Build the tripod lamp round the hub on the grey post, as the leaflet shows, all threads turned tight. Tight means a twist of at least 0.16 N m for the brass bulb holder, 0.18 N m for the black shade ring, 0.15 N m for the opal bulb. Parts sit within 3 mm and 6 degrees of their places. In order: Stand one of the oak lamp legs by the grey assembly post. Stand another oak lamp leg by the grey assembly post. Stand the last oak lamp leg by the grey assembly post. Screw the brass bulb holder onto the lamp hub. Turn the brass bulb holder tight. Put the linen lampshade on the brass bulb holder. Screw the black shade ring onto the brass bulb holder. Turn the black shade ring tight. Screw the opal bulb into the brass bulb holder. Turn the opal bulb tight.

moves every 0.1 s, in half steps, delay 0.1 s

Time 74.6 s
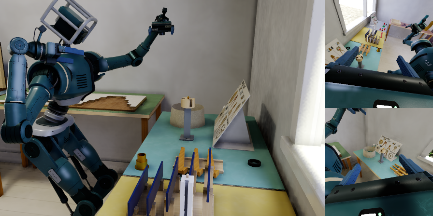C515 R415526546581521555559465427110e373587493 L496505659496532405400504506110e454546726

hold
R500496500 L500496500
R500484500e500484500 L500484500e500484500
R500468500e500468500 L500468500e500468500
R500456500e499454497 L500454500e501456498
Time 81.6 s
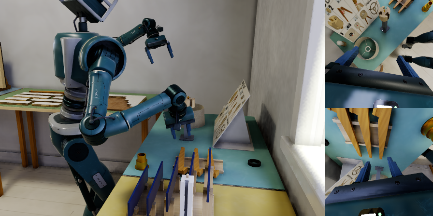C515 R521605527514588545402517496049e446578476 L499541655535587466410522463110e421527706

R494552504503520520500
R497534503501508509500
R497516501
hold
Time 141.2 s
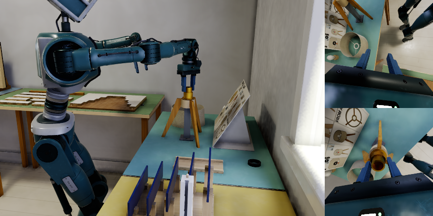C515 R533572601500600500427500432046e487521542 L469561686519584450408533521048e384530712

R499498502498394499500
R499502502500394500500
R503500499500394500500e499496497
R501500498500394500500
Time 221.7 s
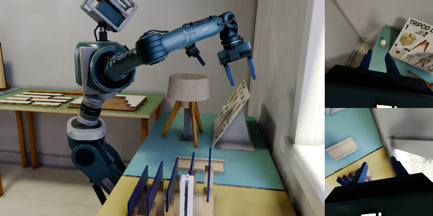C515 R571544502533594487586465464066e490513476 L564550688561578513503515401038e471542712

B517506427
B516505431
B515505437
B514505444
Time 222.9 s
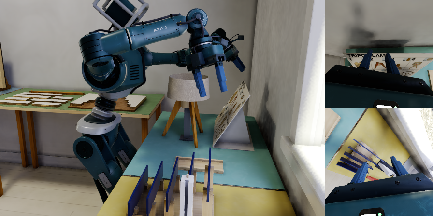C515 R538544458525594475565465433066e453513466 L604550632561578488464515408038e528542690

hold
L496500511497492503528
L490502526493482506500
L481512544489468511500
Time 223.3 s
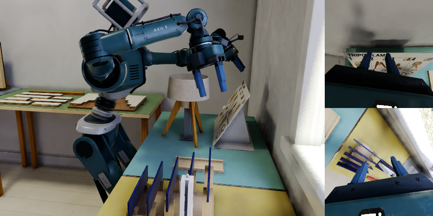C515 R538544458525594475565465433066e453513466 L604550634561579490468513406047e528542692

L474524559486456516500
L468536574482448521500
L465544583481444523500
L466552585481442523500
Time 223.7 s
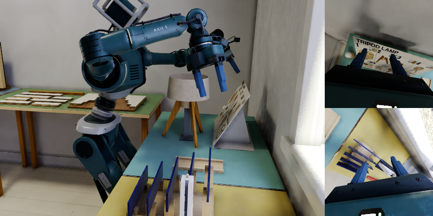C515 R538544458525594475565465433066e453513466 L599555645553584498496501400066e525543696

L470554585481440523500
L473558584481440523500
L478562581482440521500
L485568575482440521500
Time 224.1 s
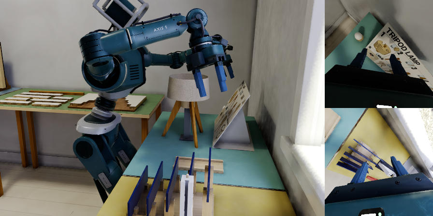C515 R538544458525594475565465433066e453513466 L591569666535594506546489412066e517548705

L492572572483438522500
L501576566483438522500
L509582561484440520500
L518588554487442519500
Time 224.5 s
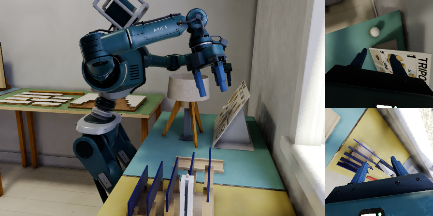C515 R538544458525594475565465433066e453513466 L590585682516599505583490445066e515552706

L524592543489446517500
L526584529493456514500
L523570517495468509500
L518550509496482505500
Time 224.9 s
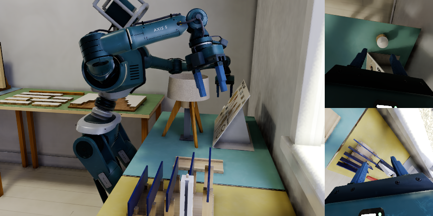C515 R538544458525594475565465433066e453513466 L595602690503600501597498477066e519556700

L509532503499492502500
L504514501
hold
hold
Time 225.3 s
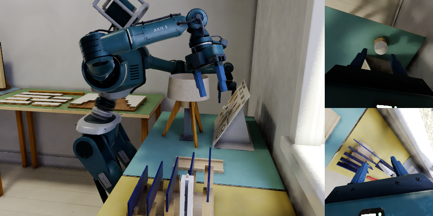C515 R538544458525594475565465433066e453513466 L597610691500600500599500486066e522558696

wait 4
L499500502
hold
hold
hold
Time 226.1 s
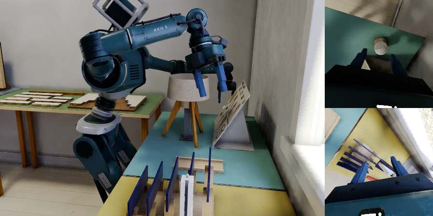C515 R538544458525594475565465433066e453513466 L597610692500600500599500486066e522558696

Le501492503
Le502482507
Le503474510
L500500500e501474509
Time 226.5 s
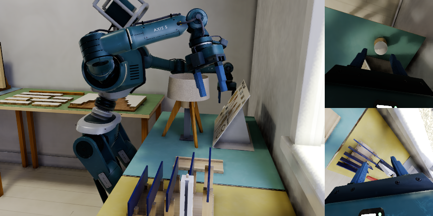C515 R538544458525594475565465433066e453513466 L597610691500600500599500486066e522556697

Le502472507
Le504468506
Le502470505
Le503474503
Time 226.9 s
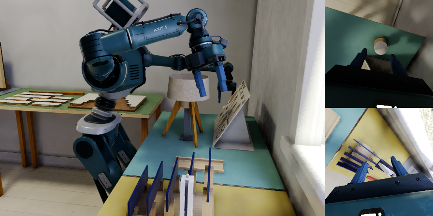C515 R538544458525594475565465433066e453513466 L597610692500600500599500486066e522548698

Le504474501
Le507472498
Le505472498
Le503472497
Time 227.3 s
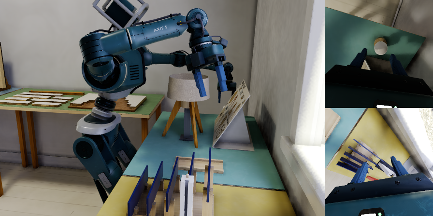C515 R538544458525594475565465433066e453513466 L597610692500600500599500486066e523543698

Le506474496
Re500500500 Le507474492
Re500500500 Le505474491
Le508474490
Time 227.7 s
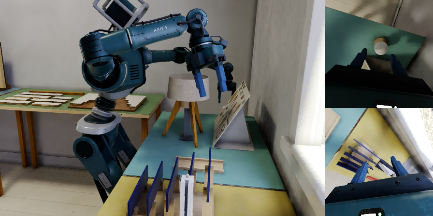C515 R538544458525594475565465433066e453513466 L597610692500600500599500486066e524536697

Le506476489
Le507472486
Le508472484
hold
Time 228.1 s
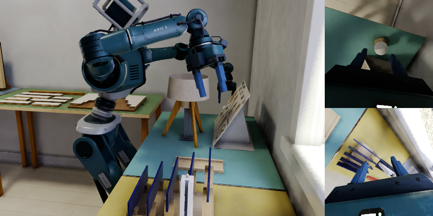C515 R538544458525594475565465433066e453513466 L597610691500600500599500486066e526530694

hold
hold
L504512500
L508524501
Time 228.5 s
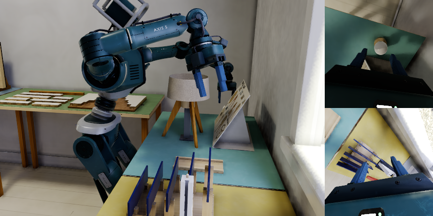C515 R538544458525594475565465433066e453513466 L597610692500600500599500486066e526530694

L508536501500502500500
Re500500500 L506540500e508538490
Re500500500 L504542500e504542495
L501540503e504536495
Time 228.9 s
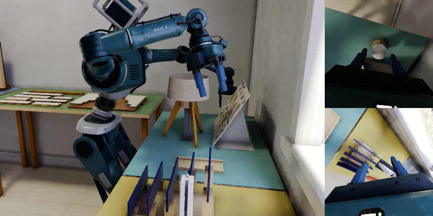C515 R538544458525594475565465433066e453513466 L599620692500600500599500486066e528538691

L500534500e504528495
L500524500e501522498
L500514500
hold
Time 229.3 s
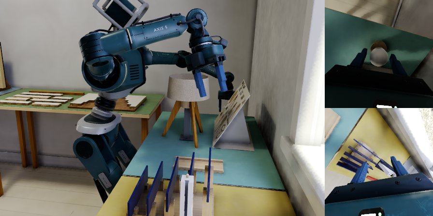C515 R538544458525594475565465433066e453513466 L599625692500600500599500486066e529543690

hold
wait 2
L499500502500500500472
hold
hold
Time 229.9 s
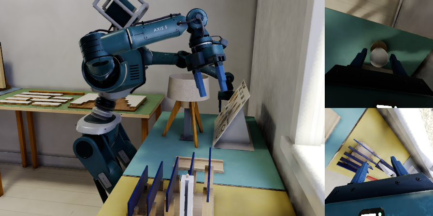C515 R538544458525594475565465433066e453513466 L599625692500600500599500486059e528543690

hold
hold
hold
L500492500
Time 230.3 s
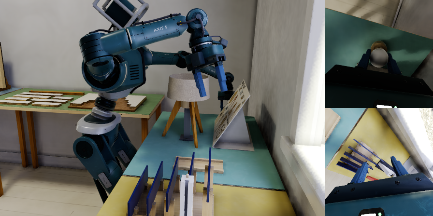C515 R538544458525594475565465433066e453513466 L599625692500600500599500486044e528543690

L500478500
L499460497
L495442492499500502500
L485424482
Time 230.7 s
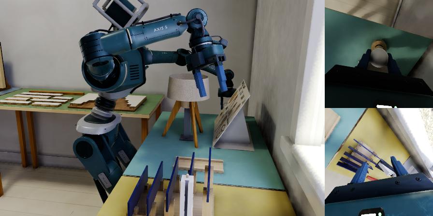C515 R538544458525594475565465433066e453513466 L598617691500600500599500486044e527537693

L477412470499502502500
L469404458499504502500e472452534
L461400449501504503500
L459400444501504503500
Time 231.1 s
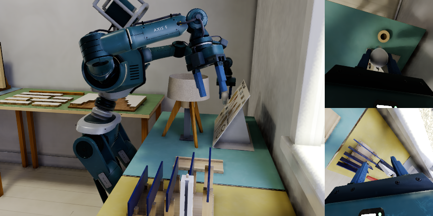C515 R538544458525594475565465433066e453513466 L592596683499600501599501483044e521526700

L457402439
L452406435499504504500
L450408434
L449412430499504504500
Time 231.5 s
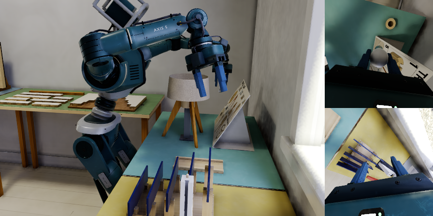C515 R538544458525594475565465433066e453513466 L583578671498600501598502481044e517519703

L446416427e488458493
L445418424497504501500
L444420421
L441426418497504501500e495454479
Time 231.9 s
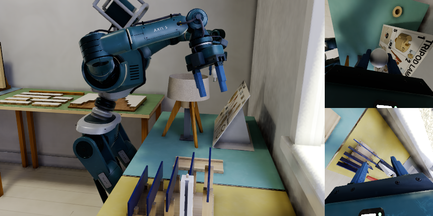C515 R538544458525594475565465433066e453513466 L569557653498600500598502478044e513508702

L437432417e495450473
L436438414499502502500e499456470
L433446411499502502500e501458464
L432456408498504499500
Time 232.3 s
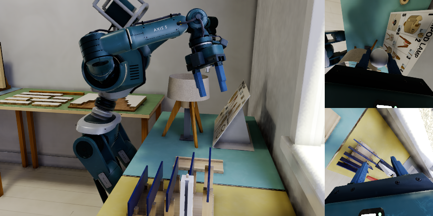C515 R538544458525594475565465433066e453513466 L555544635498600500597502477044e512498695

L429466405
L429482405
L429504405498502499500
L436526414
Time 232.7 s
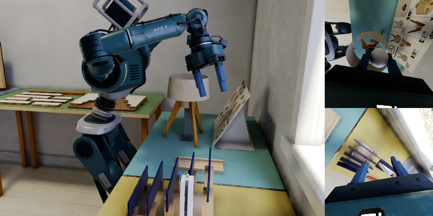C515 R538544458525594475565465433066e453513466 L541539617499600500597501475044e513492688

L449544432
L466552455500500500500
L480550473e510498478
L490542486
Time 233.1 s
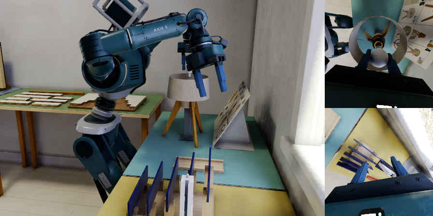C515 R538544458525594475565465433066e453513466 L531549604500600500597500475044e516489678

L496530494
L500522500
L502520501
L500514500
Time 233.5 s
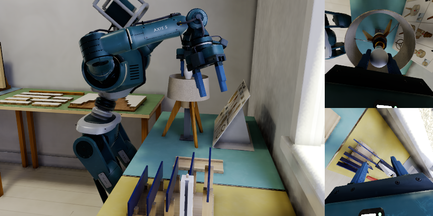C515 R538544458525594475565465433066e453512466 L530555603500600500597500475044e518490676

L500506500
hold
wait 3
L504504501
L506508502
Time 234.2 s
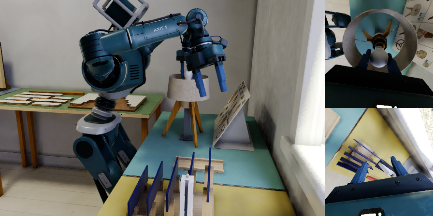C515 R538544458525594475565465433066e453512466 L530556603500600500597500475044e518491676

L506512502
L502516501
L500518500
L500518500
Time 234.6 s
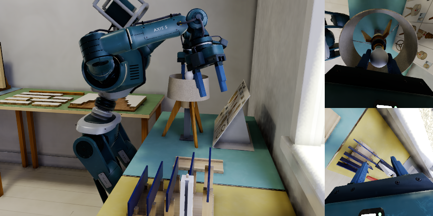C515 R538544458525594475565465433066e453512466 L531560603500600500597500475044e519492676

hold
hold
hold
L500506500
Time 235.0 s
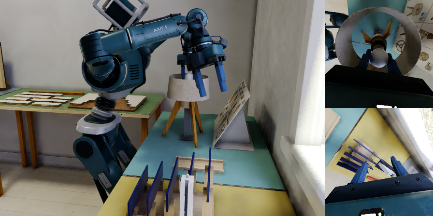C515 R538544458525594475565465433066e453512466 L531561603499600500597500475044e520492676

L500514500
L500514500
L500510500
hold
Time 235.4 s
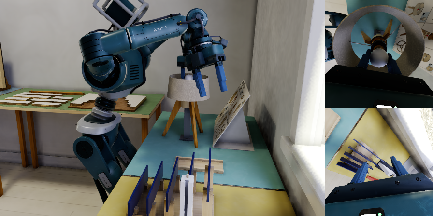C515 R537544458525594475565465433066e453512466 L531563603500600500597500475044e520493676

hold
hold
L500508500500546500500
L500508500500594500500
L502508501500610500500
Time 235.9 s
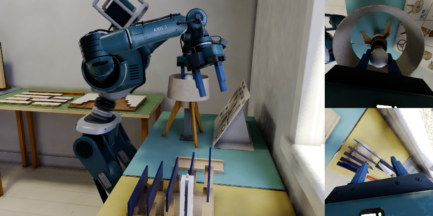C515 R537544458525594475565465433066e453513466 L531563603500600500588500452044e522496677

L502508501501610498500e515526506
L502508501501610498500e514526503
L503506499501610498500e514528503
L503506499500612500500
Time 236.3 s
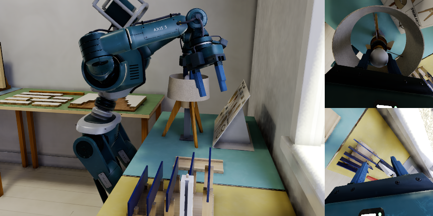C515 R537544458525594475565465433066e453513466 L531563603500600500524500403044e525501678

L503506499500612500500
L503506499500610500500
L503506499501610498500e510522502
L502506501501612498500
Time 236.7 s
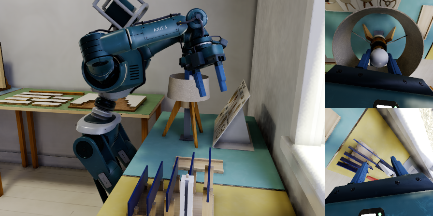C515 R537544458525594475565465433066e453513466 L531564603499600500453500411044e527506678

L502506501501612498500
L502506501503610499500
L503506499503610499500e509518499
L503506499501612498500
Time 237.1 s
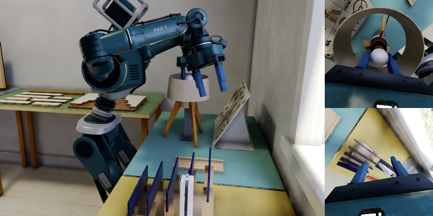C515 R537544458525594475565465433066e453513466 L531564603499600500401499485044e530512678

L503506499501612498500
L503504499501610498500
L501504498499610497500e504516500
L501504498499612497500
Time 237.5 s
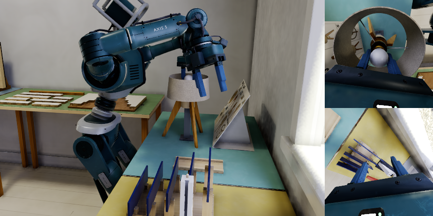C515 R538544458525594475565465433066e453513466 L531564603499600501423499563044e531516678

L501504498499612497500
L501504498499610497500
L501504498499610497500
L501504498500612500500e504516500
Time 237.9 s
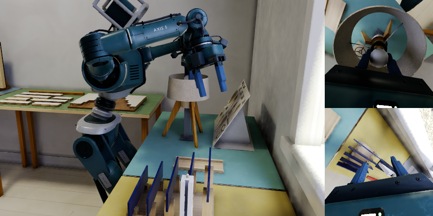C515 R538544458525594475565465433066e453513466 L531564603500600500484500599044e532520678

L499504497500612500500
L498504499500612500500
L498502499500612500500
L500502500500610500500
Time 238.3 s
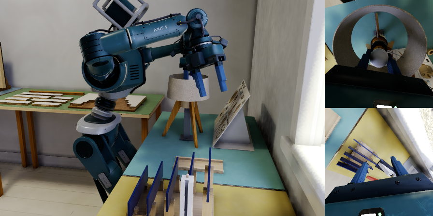C515 R538544458525594475565465433066e453513466 L531564603500600500563500578044e533524677

L500502500501604498500e503514497
L500502500501564498500
L500502500501522498500
hold
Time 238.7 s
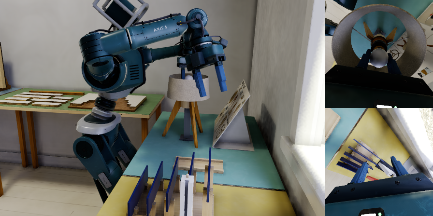C515 R538544458525594475565465433066e453513466 L531564603500600499598500519044e534527676

hold
L502502501500500500512
hold
hold
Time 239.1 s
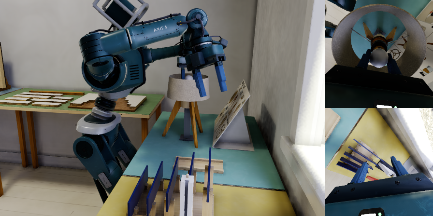C515 R538544458525594475565465433066e453513466 L531564603499600500598501518047e534527676

hold
L500500500500474500500
L500498500500430500500
L500498500500400500500e495480507
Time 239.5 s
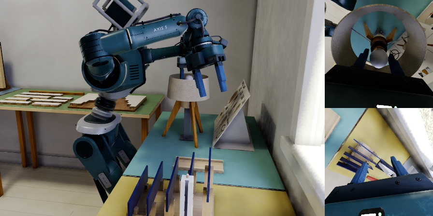C515 R538544458525594475565465433066e453513466 L531564603500600500595501533056e534526677

L500500500500392500500
L500500500500392500500
L500500500497390501500
L500500500497390501500e494482504
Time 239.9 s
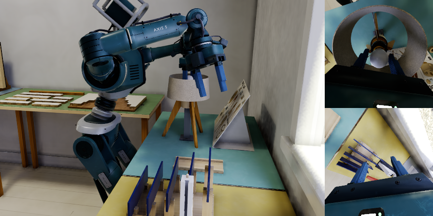C515 R538544458525594475565465433066e453513466 L531564603500600500541500591056e533522677

L500500500500390500500
L500500500500390500500
L500500500499392502500e492476504
L500500500497392501500
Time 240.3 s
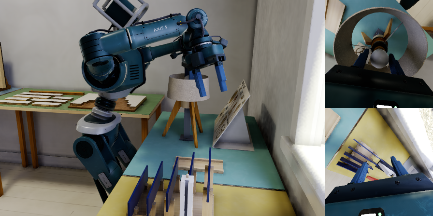C515 R538544458525594475565465433066e453512466 L531564603501600500469500595056e532519678

L500498500498390499500
L498500499500390500500
L500500500499392502500
L500500500498392499500e490476503
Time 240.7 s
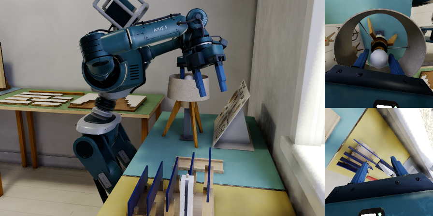C515 R538544458525594475565465433066e453513466 L531564603500600500409500541056e531515678

L500500500498390499500
L500498500499390502500
L500498500499390502500
L500500500500390500500e490474498
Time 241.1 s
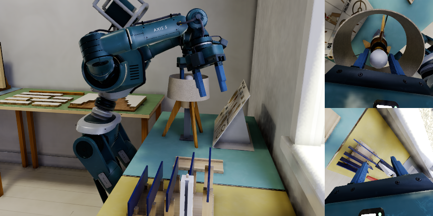C515 R538544458525594475565465433066e453513466 L531564603500600500408500460056e529510678

L500500500500392500500
L500500500500392500500
L500500500498390499500
L500500500498390499500e485472499
